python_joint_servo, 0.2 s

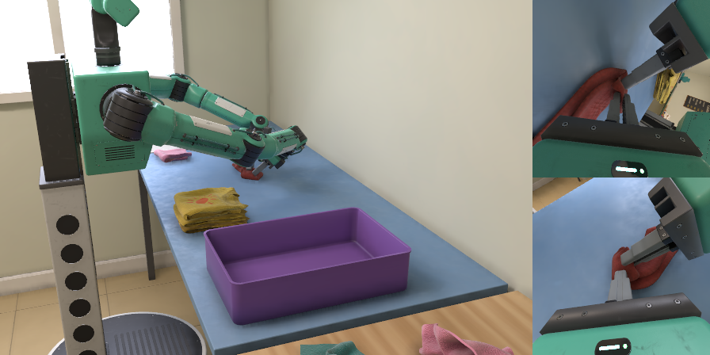R joints 65 -13 -72 34 103 -92 -103, 568 191 29, -61 40 -69, 55 83 0, 0. L joints 74 48 -100 78 138 -75 -19, 553 227 33, -42 -67 -61, -33 -52 79, 6. Torso joints 636. Base. Camera -58 -1732 740, 31 89 -34, 94 -33 -2
right.servo_j([1.133, -0.227, -1.264, 0.591, 1.797, -1.613, -1.806])
right.gripper.move(0.000)
left.servo_j([1.294, 0.829, -1.754, 1.364, 2.415, -1.311, -0.330])
left.gripper.move(0.006)
torso.move(0.636)
base.move(0.000, 0.000, 0.000)

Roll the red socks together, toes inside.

right.servo_j([1.133, -0.228, -1.265, 0.591, 1.796, -1.612, -1.805])
left.servo_j([1.296, 0.830, -1.753, 1.366, 2.416, -1.312, -0.328])
left.gripper.move(0.018)
